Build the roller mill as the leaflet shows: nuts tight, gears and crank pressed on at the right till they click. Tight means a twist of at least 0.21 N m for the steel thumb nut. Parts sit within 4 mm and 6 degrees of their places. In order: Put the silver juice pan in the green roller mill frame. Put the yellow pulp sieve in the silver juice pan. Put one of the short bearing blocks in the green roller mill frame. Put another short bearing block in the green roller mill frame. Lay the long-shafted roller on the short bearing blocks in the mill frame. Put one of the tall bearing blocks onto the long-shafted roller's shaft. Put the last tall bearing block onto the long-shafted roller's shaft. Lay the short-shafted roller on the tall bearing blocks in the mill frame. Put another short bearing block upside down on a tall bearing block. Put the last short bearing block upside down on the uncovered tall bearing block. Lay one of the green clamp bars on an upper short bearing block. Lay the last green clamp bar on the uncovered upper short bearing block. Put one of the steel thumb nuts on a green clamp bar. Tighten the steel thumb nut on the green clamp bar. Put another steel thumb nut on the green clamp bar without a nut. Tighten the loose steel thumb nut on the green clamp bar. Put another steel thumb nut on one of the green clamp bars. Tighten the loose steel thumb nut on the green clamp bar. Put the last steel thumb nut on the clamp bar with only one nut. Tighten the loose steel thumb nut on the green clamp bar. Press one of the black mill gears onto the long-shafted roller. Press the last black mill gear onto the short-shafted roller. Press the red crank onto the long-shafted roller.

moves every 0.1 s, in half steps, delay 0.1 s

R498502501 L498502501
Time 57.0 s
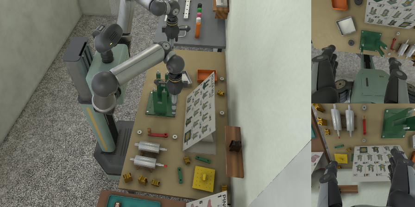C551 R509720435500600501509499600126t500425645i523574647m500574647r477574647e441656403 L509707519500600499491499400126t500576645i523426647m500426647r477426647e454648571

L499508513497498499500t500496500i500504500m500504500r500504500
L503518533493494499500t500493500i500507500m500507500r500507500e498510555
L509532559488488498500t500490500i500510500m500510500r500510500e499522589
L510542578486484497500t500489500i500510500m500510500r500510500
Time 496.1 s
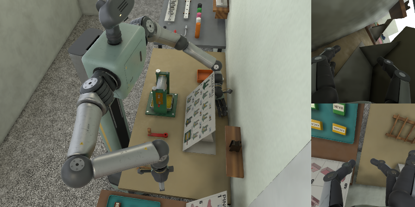C551 R490765351500600500489500599036t500472645i523602629m500526647r477602629e428671324 L579793471491526404440422484119t500544643i523438647m500407636r477420644e524732562

L501504525m500498499r500496498
L502504527
L502504527
L503504529
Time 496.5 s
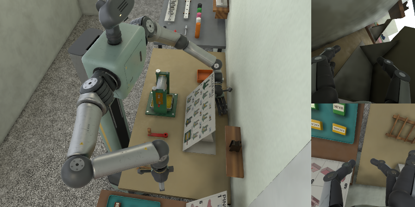C551 R490765351500600500489500599036t500472645i523602629m500526647r477602629e428671324 L580793476491526404440421484119t500544643i523438647m500407637r477419644e524730564

L503504529
L502504527
L504504526
L502504527
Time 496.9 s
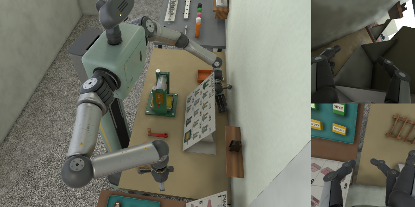C551 R490765351500600500489500599036t500472645i523602629m500526647r477602629e428671324 L581793481491526404440421484119t500544643i523438647m500407637r477419644e525729565

L502504527
L503504529
L503504529
L502506527
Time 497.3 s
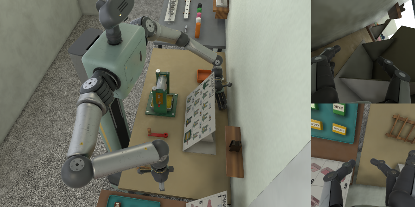C551 R490765351500600500489500599036t500472645i523602629m500526647r477602629e428671324 L582793486491526404440422484119t500544643i523438647m500407637r477419644e525727566

L502506527
L500504528m500500499r500501500
L500504528m500497497
L500504528
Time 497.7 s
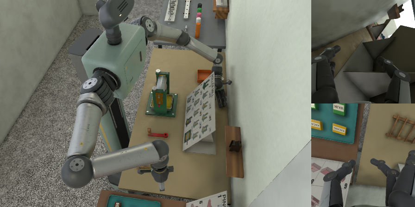C551 R490765351500600500489500599036t500472645i523602629m500526647r477602629e428671324 L582793491491526404440421484118t500544643i523438647m500408637r477421644e526725566

L500504528m500495496r500497499
L499504526m500495496
L500504528m500496498
L500504528m500499500r500496498
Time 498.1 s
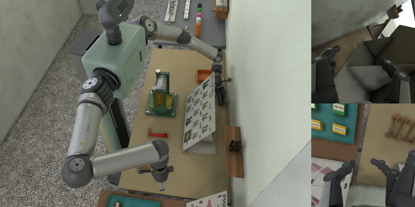C551 R490765351500600500489500599036t500472645i523602629m500526647r477602629e428671324 L582793497491526404440422484119t500544643i523438647m500407636r477420644e527724567

L500506528
L499504526r500501500
L500504528e503488507
L500504528m500498498r500499499e503488507
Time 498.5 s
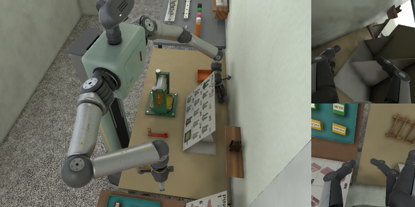C551 R490765351500600500489500599036t500472645i523602629m500526647r477602629e428671324 L583793502492526404440422484118t500544643i523438647m500408637r477421645e528721568

L499504526m500496497r500497498
L500504528r500494497
L502504527m500494495r500493496
L500504528
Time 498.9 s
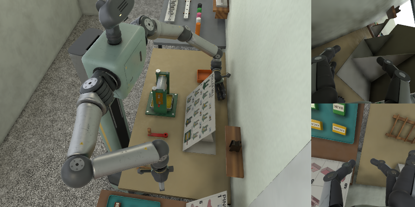C551 R490765351500600500489500599036t500472645i523602629m500526647r477602629e428671324 L583793507492526404440422484118t500544643i523438647m500408637r477422644e530720568

L500506528
L500506528
L500506522m500501501r500500501
Lm500503503r500502502
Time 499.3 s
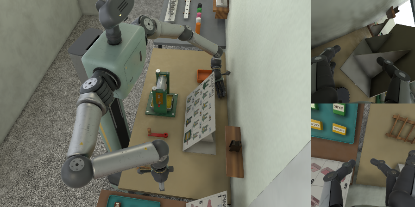C551 R490765351500600500489500599036t500472645i523602629m500526647r477602629e428671324 L584793512492526404440422484119t500544643i523438647m500406635r477421644e531718568

Lm500503503r500504503
L496504501501500502500m500503503r500500501
Lm500500501r500497499
L496484501m500496497r500494497
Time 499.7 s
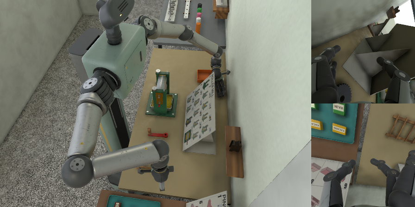C551 R491765351500600500489500599036t500472645i523602629m500526647r477602629e428671324 L584793513492526404440422484116t500544643i523438647m500410639r477423646e531718568

L493460503500500500500r500496497
L486444518507502484500m500496497r500496497
L478436543515506462500m500496497r500500499
L480452544513508461500m500496497r500501500
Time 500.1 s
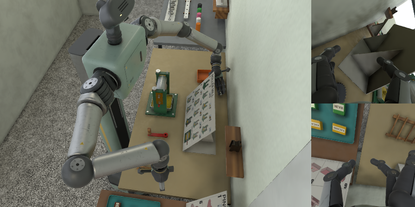C551 R491765351500600500489500599036t500472645i523602629m500526647r477602629e428671324 L582784516493531405434427482118t500544643i523438647m500408638r477418643e521713582

L491478521m500496497
L498498501500502496500r500501501
hold
Lm500498498
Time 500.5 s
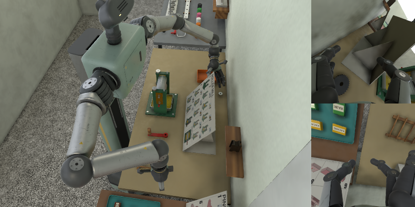C551 R491765351500600500489500599036t500472645i523602629m500526647r477602629e428671324 L580780520494536407424438481123t500543643i523438647m500403634r477419643e518710586

Lm500498498
L497500503501500497500t500514502i500480495m500518510r500478485
L493490520504506483500t500512502i500460482m500527512
L484480543508512465500t500506501m500528509
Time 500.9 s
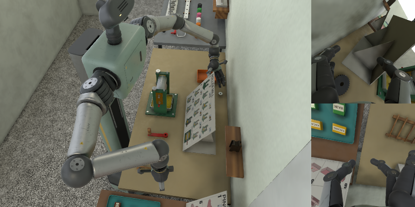C551 R490765351500600500489500599036t500472645i523602629m500526647r477602629e428671324 L580779521494537407422440481119t500549644i523427645m500412641r477409638e517708587

L481476561514518447500t500499500m500520503
L480476570517524433500t500499500m500512501
L486484563519532426500m500510500
L492494552523536425500m500510500
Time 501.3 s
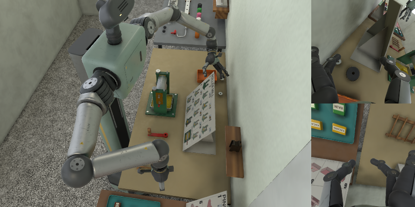C551 R490765351500600500489500599036t500472645i523602629m500526647r477602629e428671324 L577774534498549413402480491096t500552645i523398629m500438647r477398629e510693597

L498498546524540429500t500498500m500511500
L496500545525542430500t500495500m500511500
L497500537525546432500t500494500m500512500
L497500531528548434500t500493500m500512500
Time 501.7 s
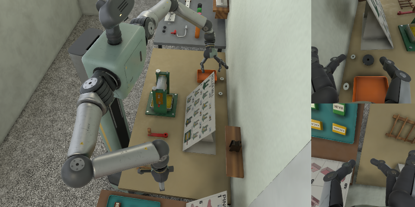C551 R491765351500600500489500599036t500472645i523602629m500526647r477602629e428671324 L576774544503564424408532523081t500550645i523398629m500452647r477398629e507682600

L498498518529552435500t500494500m500512500
L497502508528554440500t500493500m500512500
L502506499530556444500t500493500m500512500
L508512493532560445500t500493500m500505500
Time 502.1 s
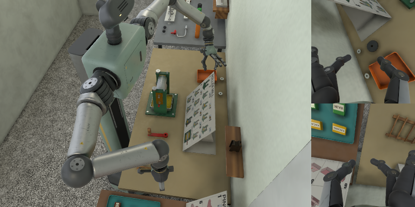C551 R490765351500600500489500599036t500472645i523602629m500526647r477602629e428671324 L577774548508577437449558564060t500543645i523398629m500466647r477398629e506675600

L514520486534562448500t500491500m500505500
L519524482533564451500t500490500
L522528479534566455500t500498499m500504499
L523530476535566458500t500493498i500501502m500513497r500503503
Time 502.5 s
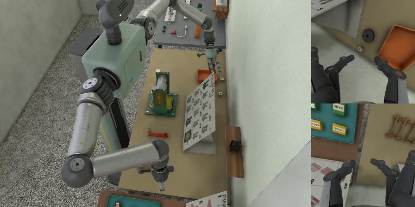C551 R491765351500600500489500599036t500472645i523602629m500526647r477602629e428671324 L580779545513587452507547588045t500534645i523398629m500472647r477398629e508682599

L523528476534560466500t500497500i500499500m500501500r500499500
L517524478528552472500t500498500m500501500
L510514488517532483500t500498501m500494502r500499499
Lm500496501
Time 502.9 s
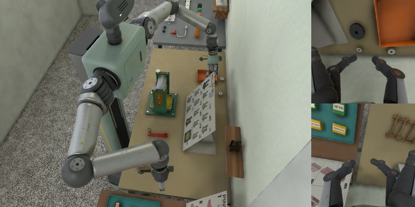C551 R491765351500600500489500599036t500472645i523602629m500526647r477602629e428671324 L585784541516593466552521583038t500531645i523397629m500476646r477398630e511692596

L498502501t500498500
Lr500498498
L499504498500502500500
L506512483504518494500
